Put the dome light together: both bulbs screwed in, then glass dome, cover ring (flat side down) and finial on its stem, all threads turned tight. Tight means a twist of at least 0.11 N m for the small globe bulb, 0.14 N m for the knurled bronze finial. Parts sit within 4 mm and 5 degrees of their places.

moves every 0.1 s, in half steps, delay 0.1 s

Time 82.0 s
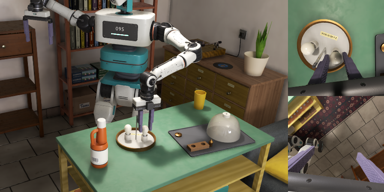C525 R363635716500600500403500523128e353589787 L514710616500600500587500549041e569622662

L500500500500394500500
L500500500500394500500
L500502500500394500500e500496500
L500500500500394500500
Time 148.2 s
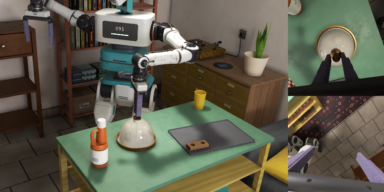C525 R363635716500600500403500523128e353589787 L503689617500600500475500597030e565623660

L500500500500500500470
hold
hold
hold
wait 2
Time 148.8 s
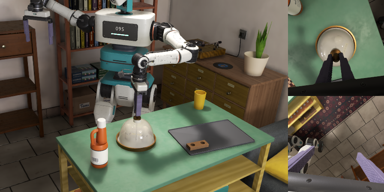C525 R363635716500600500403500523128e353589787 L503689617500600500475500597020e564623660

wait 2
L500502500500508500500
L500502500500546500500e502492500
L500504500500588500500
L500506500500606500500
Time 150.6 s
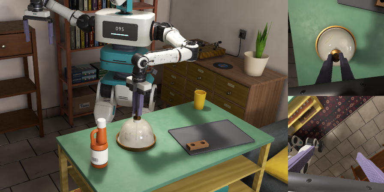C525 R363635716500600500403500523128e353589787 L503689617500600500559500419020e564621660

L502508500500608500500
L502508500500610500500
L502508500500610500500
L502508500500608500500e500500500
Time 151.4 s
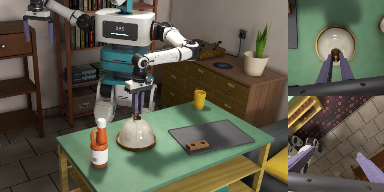C525 R363635716500600500403500523128e353589787 L503689617500600500414500449020e565620660

L502508500500610500500e502496500
L502508500500608500500
L500508500500606500500
L500508500500590500500
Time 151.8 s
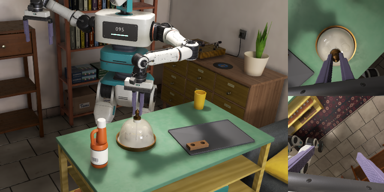C525 R363635716500600500403500523128e353589787 L503689617500600500404500530020e565619660

L500508500500568502500
L500508500500538500500
L500508500500514500500
hold
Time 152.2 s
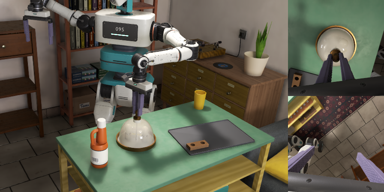C525 R363635716500600500403500523128e353589787 L503689617500600500425500567020e564620660

hold
L500504500500498500510
L500502500
hold
L500500500500492500500
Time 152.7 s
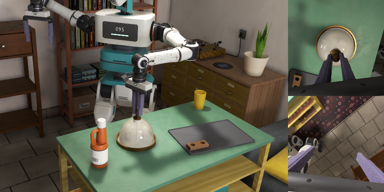C525 R363635716500600500403500523128e353589787 L503689617500600500426500567030e565620660

L502498500500454500500e502492500
L502500500500414500500
L500500500500398500500
L500500500500394500500
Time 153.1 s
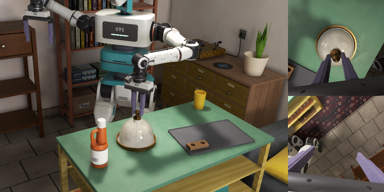C525 R363635716500600500403500523128e353589787 L503689617500600500407500538030e565619660

L500500500500394500500
L500500500500394500500e500496500
L500500500500394500500
L500500500500394500500
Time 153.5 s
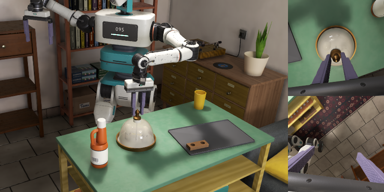C525 R363635716500600500403500523128e353589787 L503689617500600500409500459030e565620660

L500502500502394500500
L500500498502394500500e500496500
L500500500500394498500
L500500500500394498500
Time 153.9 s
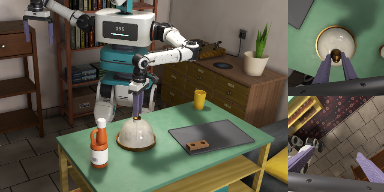C525 R363635716500600500403500523128e353589787 L503689617499600500467500406030e565620660

L500500500500394500500
L500500500500394500500
L500500500500394500500e500500500
L500500500502394500500
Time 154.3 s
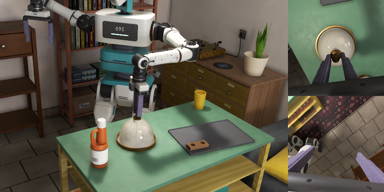C525 R363635716500600500403500523128e353589787 L503689617500600500546500411030e565621660

L500500500502394500500
L500500502500394500500e502496500
L500500502500394500500
L500500500500394500500
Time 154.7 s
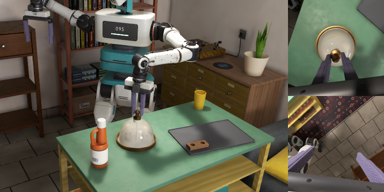C525 R363635716500600500403500523128e353589787 L503689617500600500596500472030e565621660

L500500498500394500500
L500500500502394500500e500498500
L500500500502394500500
L500500500500394500500
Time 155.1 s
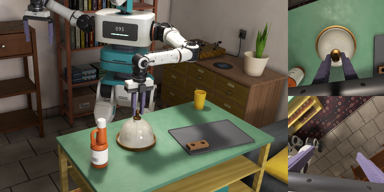C525 R363635716500600500403500523128e353589787 L503689617500600500586500551030e565621660

L500502500500394500500
L500500500500394500500
L500500500500394500500e500500500
L500500500500402500500
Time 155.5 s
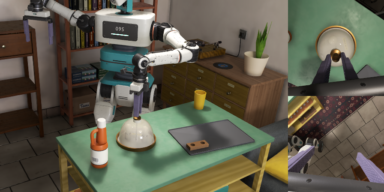C525 R363635716500600500403500523128e353589787 L503689617499600500522500598030e565623660

L500500500500438500500
hold
hold
hold
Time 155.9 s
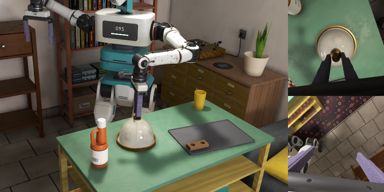C525 R363635716500600500403500523128e353589787 L503689617500600500475500597030e565623661

L500500500500500500470
hold
hold
hold
hold
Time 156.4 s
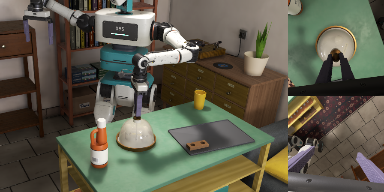C525 R363635716500600500403500523128e353589787 L503689617499600500475500597020e565623661

L500506500
L500510500
L500514500
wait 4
L500512500500522500500
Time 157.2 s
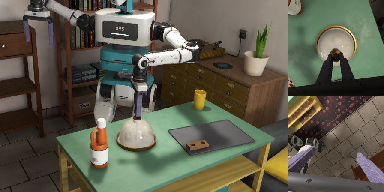C525 R363635716500600500403500523128e353589787 L503689617499600500475500597020e565623661

L500512500500558500500
L500512500500582500500
L500512500500590500500
L500512500500592500500
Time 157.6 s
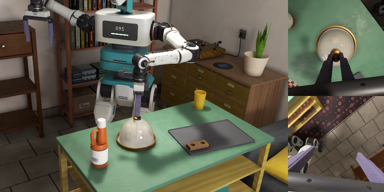C525 R363635716500600500403500523128e353589787 L503689617499600500511500599020e565623660

L500512500500594500500
L500514500500594500500
L500514500500592500500
L500514500500592500500
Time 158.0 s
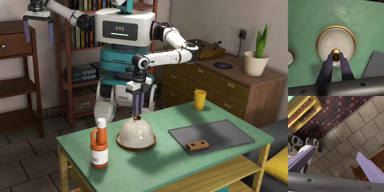C525 R363635716500600500403500523128e353589787 L503689617500600500573500569020e564623660

L500514502500592500500
L500514502500592502500
L500514502500594502500
L502514502500594502500
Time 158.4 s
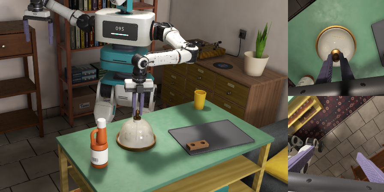C525 R363635716500600500403500523128e353589787 L503689617500600500600500506020e564623660

L502514502500592502500
L502514502500592502500
L502514502500592500500
L502514500500592500500
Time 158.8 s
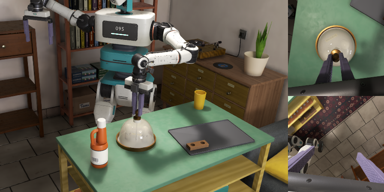C525 R363635716500600500403500523128e353589787 L503689617500600500580500440020e564624660

L502514500502594500500
L502514500500594500500
L502514500500592500500
L502514500500592500500
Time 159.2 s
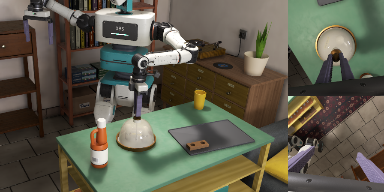C525 R363635716500600500403500523128e353589787 L503689617500600500523500403020e564624660

L502514500500592500500
L502514500500592500500
L502514500500592500500
L502514500500592500500
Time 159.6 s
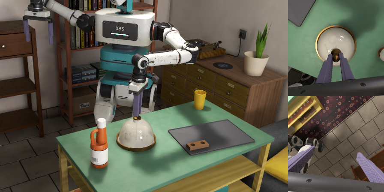C525 R363635716500600500403500523128e353589787 L503689617500600500455500411020e564624660

L502514500500592500500
L502514498500592500500
L502514498500594500500
L502514498500594500500
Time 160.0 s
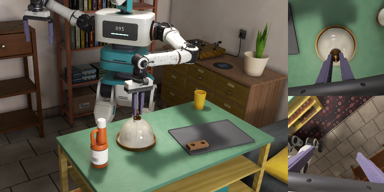C525 R363635716500600500403500523128e353589787 L503689617500600500408500460020e564624660

L502514498500592502500
L502514498500592502500
L500514498500588502500
L500514498500578502500
